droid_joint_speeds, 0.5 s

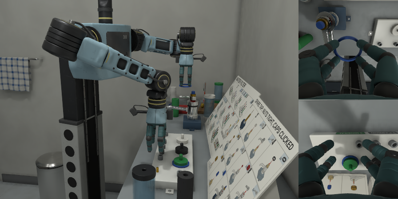R joints 102 61 -125 118 83 -66 -48, 400 -249 101, 0 0 -100, -26 97 0, 50, tips 18 -33 131, 19 33 131, -19 33 131, -19 -33 131. L joints 69 53 -62 127 -93 107 -4, 373 176 242, -1 1 -100, 26 -97 -1, 30, tips 19 22 131, 19 -24 131, -19 -24 131, -19 23 131. Torso joints 785. Base. Camera 709 -1014 464, -39 89 -24, 92 40 0

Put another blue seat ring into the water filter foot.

[0.00, 0.00, 0.00, 0.00, 0.00, 0.00, 0.00, 0.54, 0.000, 0.000, 0.000, 0.000, 0.000, 0.000, 0.000, 0.000, 0.000, 0.000, 0.000, 0.000, 0.28, -0.77, -0.53, -0.59, -0.14, -0.27, 0.25, 0.86, 0.000, -0.002, 0.000, 0.000, 0.004, 0.000, 0.000, 0.004, 0.000, 0.000, -0.004, -0.002, -0.001, 0.000, 0.000, 0.000]
